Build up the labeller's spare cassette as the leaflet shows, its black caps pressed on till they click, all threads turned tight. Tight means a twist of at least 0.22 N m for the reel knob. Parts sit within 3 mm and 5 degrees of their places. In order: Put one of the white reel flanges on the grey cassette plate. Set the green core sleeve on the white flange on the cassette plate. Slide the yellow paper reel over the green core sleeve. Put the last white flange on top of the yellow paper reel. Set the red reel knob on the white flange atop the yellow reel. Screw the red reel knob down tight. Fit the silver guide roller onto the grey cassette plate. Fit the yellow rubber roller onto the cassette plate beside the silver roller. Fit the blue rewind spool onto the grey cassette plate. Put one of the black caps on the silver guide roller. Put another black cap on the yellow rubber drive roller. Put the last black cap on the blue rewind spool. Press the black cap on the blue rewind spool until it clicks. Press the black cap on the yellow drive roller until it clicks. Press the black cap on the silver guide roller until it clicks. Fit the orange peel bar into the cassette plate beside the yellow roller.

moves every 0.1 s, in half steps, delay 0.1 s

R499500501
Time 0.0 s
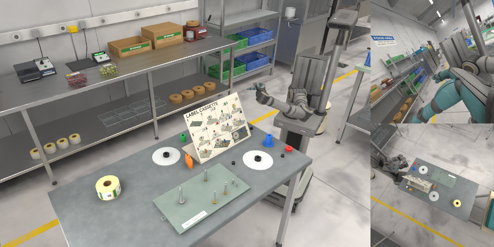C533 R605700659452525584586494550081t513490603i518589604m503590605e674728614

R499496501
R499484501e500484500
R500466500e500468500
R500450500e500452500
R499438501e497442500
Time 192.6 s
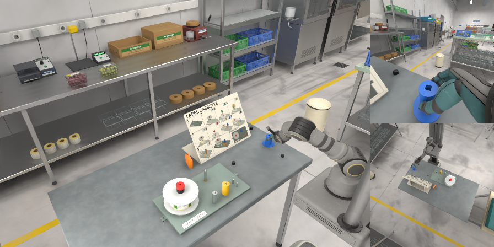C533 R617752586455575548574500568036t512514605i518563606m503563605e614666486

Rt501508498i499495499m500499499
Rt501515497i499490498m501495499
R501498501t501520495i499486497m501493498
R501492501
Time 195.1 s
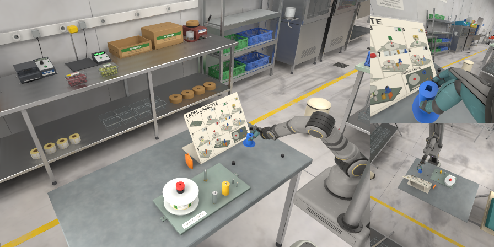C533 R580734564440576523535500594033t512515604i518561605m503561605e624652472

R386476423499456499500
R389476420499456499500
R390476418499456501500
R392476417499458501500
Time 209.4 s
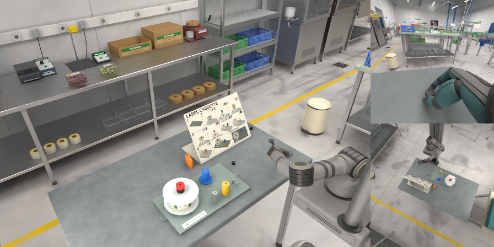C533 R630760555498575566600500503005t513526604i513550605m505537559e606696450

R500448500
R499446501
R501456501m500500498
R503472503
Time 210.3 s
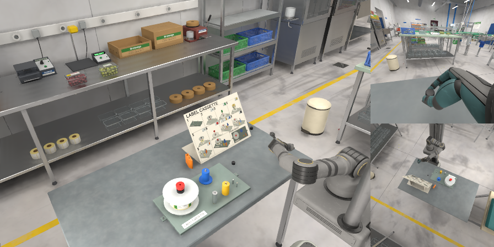C533 R630750555498575566600500503005t513526604i513550605m505537554e608690448

R466494501500482500500
R433490498500464500500
R408484496500448500500
R385482488500436500500
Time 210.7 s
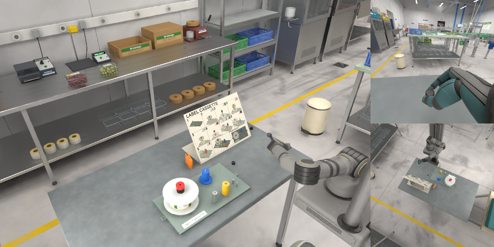C533 R622749555490575565599499516005t513526604i513550605m505538553e609689446

R374480482500432500500
R368480471500430500500
R367480463500428500500
R370480454500430503500
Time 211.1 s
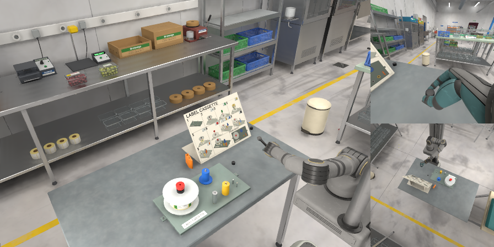C533 R599745551465576556584499554005t513526604i513550605m505538553e613683440

R373480448499430501500
R375480440499432501500
R379480433500432500500
R383480425500434500500
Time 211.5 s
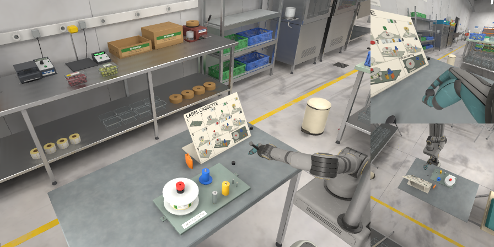C533 R576742541446576536555500583005t513526604i513550605m505538553e618674438

R387480418500436500500
R391480411499436501500
R396480407499438501500
R401480401499438501500
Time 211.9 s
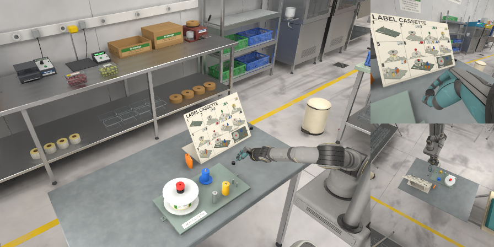C533 R556739525436576513520499598005t513526604i513550605m505538553e623665440

R407482398499440501500
R412482392499440501500
R418482386499440501500
R425482382499442501500
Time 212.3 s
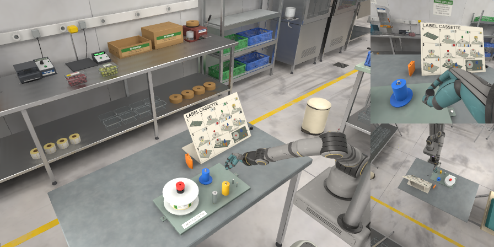C533 R540736506436576490484499599005t513526604i513550605m505538553e626657446

R429484380499442501500
R437490383499446501500
R446496391500450500500
R461508411500460500500
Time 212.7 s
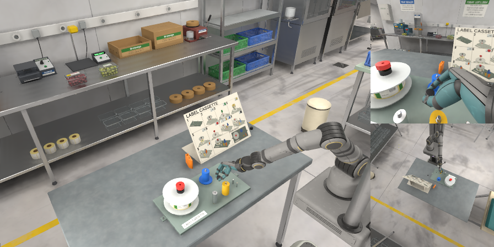C533 R527734484442576469452499588005t513526604i513550605m505538553e627652454

R473518433499470499500e482510516
R486522459497482500500e483512506
R494520480e487512502
R500514494e493508502
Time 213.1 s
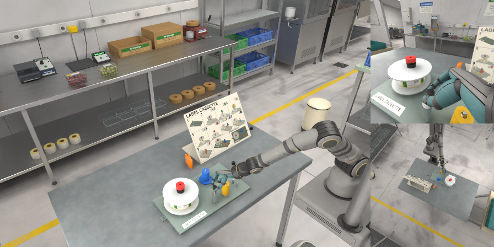C533 R523736473448576460438499578005t513526604i513550605m505538553e625654458

hold
hold
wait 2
R501502501
R501506501
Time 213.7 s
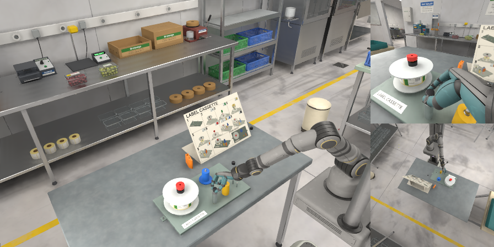C533 R523738472449575459437500578005t513526604i513550605m505538553e624654458

R500510500501500501500
R501512501
R501512501
R500510503
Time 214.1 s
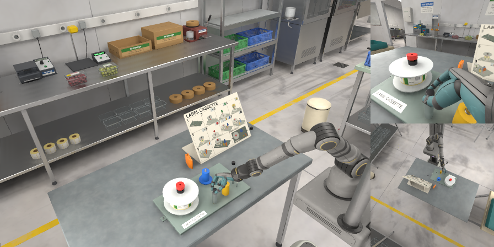C533 R523739472448575459437499578005t513526604i513550605m505538553e623656457

R500506503
hold
hold
Rt500509497i502491497
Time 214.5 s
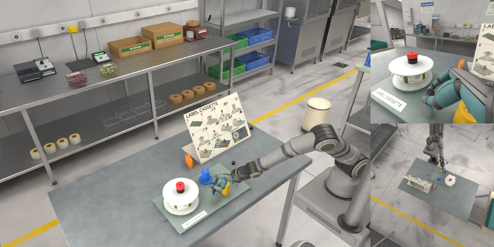C533 R522741472448575460437499578005t513526604i513550605m505538553e622656457

Rt500503499i501497499
Rt500499500i500501500
Rt500499500i499501500
Rt500498500i499502500
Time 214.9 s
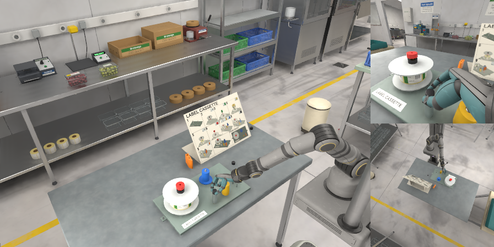C533 R523741472448575460437499578007t513525604i514551605m505538553e622656457

Rt500498500i500502500
Rt500494500i500507500m500500501
Rt500495500m500501503
Rt500497500m500499505
